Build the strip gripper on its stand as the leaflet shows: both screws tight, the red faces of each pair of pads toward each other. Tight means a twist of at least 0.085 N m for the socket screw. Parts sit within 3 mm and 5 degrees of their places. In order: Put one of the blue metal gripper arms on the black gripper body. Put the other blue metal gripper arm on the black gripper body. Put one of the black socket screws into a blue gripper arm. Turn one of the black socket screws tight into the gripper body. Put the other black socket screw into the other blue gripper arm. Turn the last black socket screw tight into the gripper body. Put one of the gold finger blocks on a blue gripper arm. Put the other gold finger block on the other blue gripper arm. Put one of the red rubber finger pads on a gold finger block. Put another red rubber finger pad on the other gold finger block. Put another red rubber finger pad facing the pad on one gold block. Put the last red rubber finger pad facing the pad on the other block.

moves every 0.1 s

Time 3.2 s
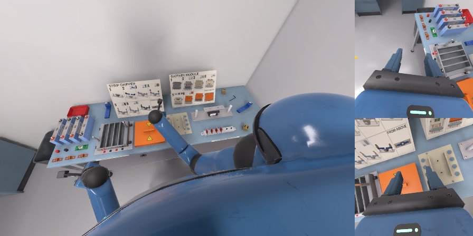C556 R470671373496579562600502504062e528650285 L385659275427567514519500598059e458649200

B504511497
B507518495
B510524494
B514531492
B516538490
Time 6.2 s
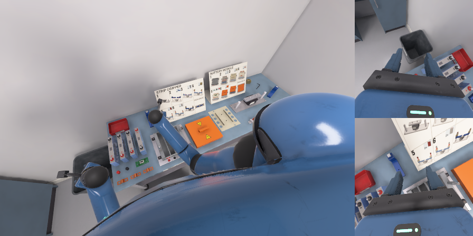C556 R471671373496579562600502504062e528650285 L385659275427567514519500598059e458649200

hold
hold
hold
R499502500 L499502500
R501508500e500508500 L501507500e500508500
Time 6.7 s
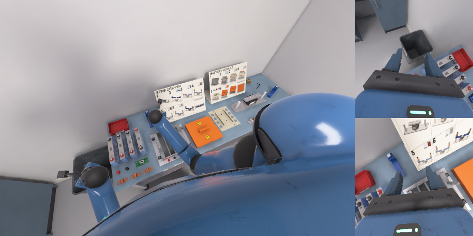C556 R471672373496579562600502504062e528650285 L385659275427567514519500598059e458649199

R501515500e500517500 L501515500e500517500
R501522500e500522500 L501522500e500521499
R500526500e501521499 L500526500e501520498
R500525500e501521499 L499525500e501520498
R499520500e500520500 L499521500e500520500
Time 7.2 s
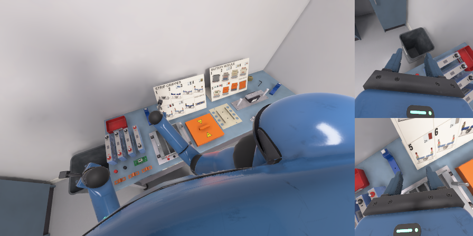C556 R471673373496579562600502504062e528650284 L384661275427567514519500598059e458649199

R500518499e500520500 L500518499e500520500
R501518499e500520500 L501518499e500520500
R501517500e499520501 L501517500e499521501
R500511500e498517502 L500511500e498519503
hold
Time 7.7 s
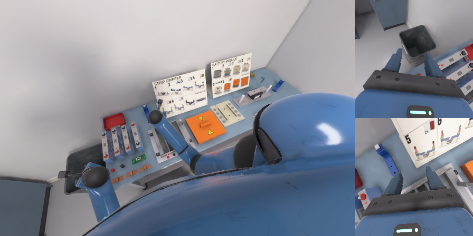C556 R471671373496579561600502504062e528650285 L385659275427567514519500598059e458649199

L500500500
R500500500
hold
hold
R487507504503497500500
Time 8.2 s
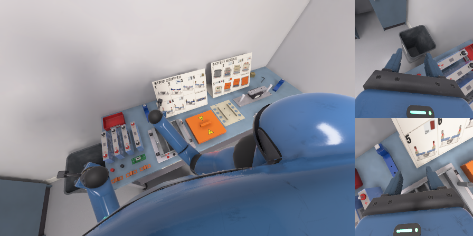C556 R470671373496579562600502504062e528650285 L385659275427567514519500598059e458649200

R472514509506493500500
R460517520508489500500
R454517531509487501500
R455514538510487502500
R459511541510488502500
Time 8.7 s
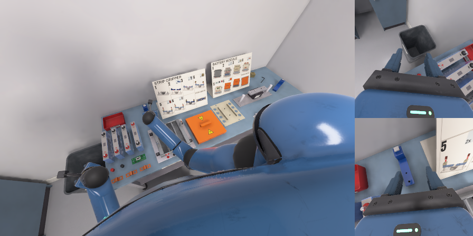C556 R450680386483569570597501523062e520646291 L385659275427567514519500598059e458649200

R465508538509489502500
R472505532507490502500
R479503525505492502500
R485502518504495502500
R492501509
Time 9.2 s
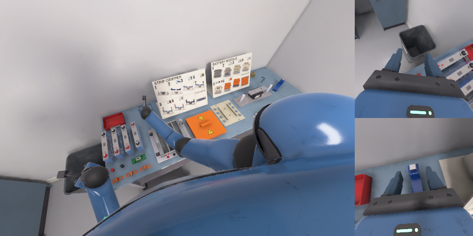C556 R436683402470560574592500538062e510639303 L385659275427567514519500598059e458649199

R497500502501499501500 L500500500
hold
hold
hold
hold
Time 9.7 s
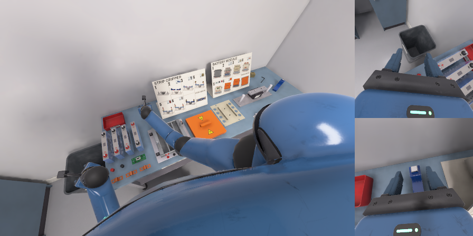C556 R435683403468559575592500539062e510638303 L385659275427567514519500598059e458649200

R500508502
R499517505
R498523507500499500500
R498526507500499500484
R499525505
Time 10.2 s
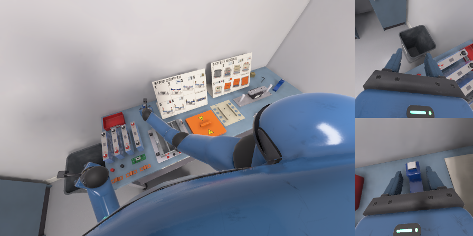C556 R434694406468559574592500540061e507635307 L385659275427567514519500598059e458649199

R499519503
R500510501
hold
hold
R500500499500500499460
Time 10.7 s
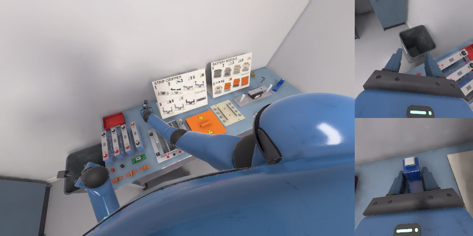C556 R434698406468559574592500540039e504632310 L385659275427567514519500598059e458649200

R500500500500499499460
R500500500500499500464
hold
hold
hold
R500494500
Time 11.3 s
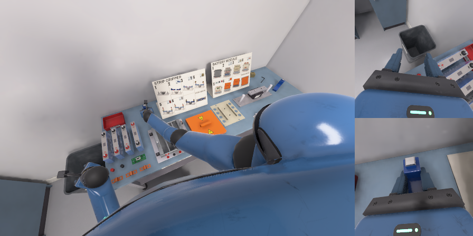C556 R434698406467559574591500540036e505632310 L385659275427567514519500598059e458649200

R501487498500502500500
R507476491500507500500
R517467482500513500500
R524463474501518500500
R526462471501520500500
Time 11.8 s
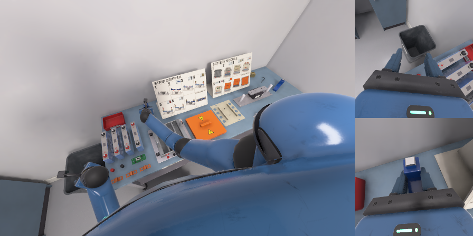C556 R441685399481559578597500524036e511640299 L385659275427567514519500598059e458649199

R527462470501521500500
R528463470501522500500
R528464471500523500500
R529464471500523500500
R534465474500524500500
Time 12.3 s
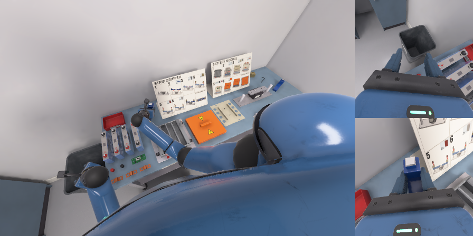C556 R456666383513559580599500484036e513644290 L385659275427567514519500598059e458649199

R538469479500525499500
R543474487501525499500
R546480494501525500500
R548487503500524500500
R548492509500523500500
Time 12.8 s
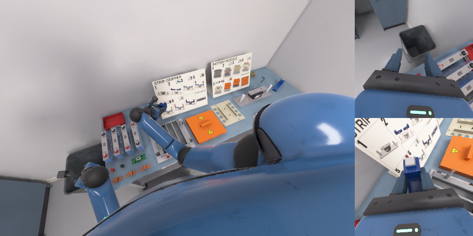C556 R479654377546559566582500443036e513644292 L385659275427567514519500598059e458649200

R543496511500520500500
R535498511500515499500
R526499509500511499500
R518499506501508500500
R509499503
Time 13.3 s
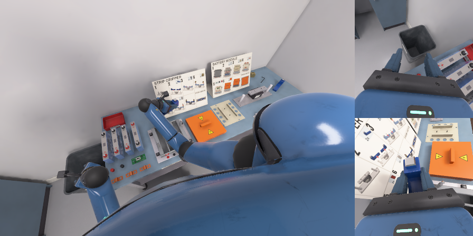C556 R496654382562559552565499424036e515642298 L385659275427567514519500598059e458649199

R502499501500501500500
hold
hold
hold
B500498500
B499494500
